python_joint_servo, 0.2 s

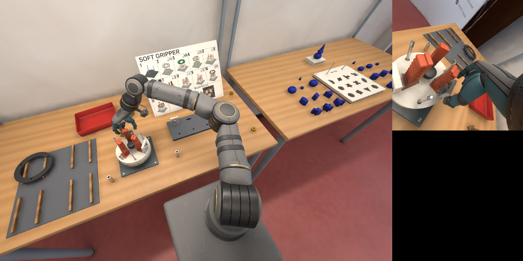R joints 27 85 99 82 -64 70 -37, 493 246 116, -1 -1 -100, 0 100 -1, 36, tips 13 6 104, 12 73 105, 5 36 62. Torso joints 523. Base. Camera 8 131 662, 55 -23 -80, -38 -93 0
arm.servo_j([0.479, 1.479, 1.732, 1.429, -1.125, 1.229, -0.638])
arm.gripper.move(0.036)
arm.move_thumb(0.013, 0.006, 0.104)
arm.move_index(0.012, 0.073, 0.105)
arm.move_middle(0.005, 0.036, 0.062)
torso.move(0.523)
base.move(0.000, 0.000, 0.000)

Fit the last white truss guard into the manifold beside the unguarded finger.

arm.servo_j([0.519, 1.431, 1.785, 1.396, -1.068, 1.305, -0.670])
arm.move_middle(0.005, 0.037, 0.062)
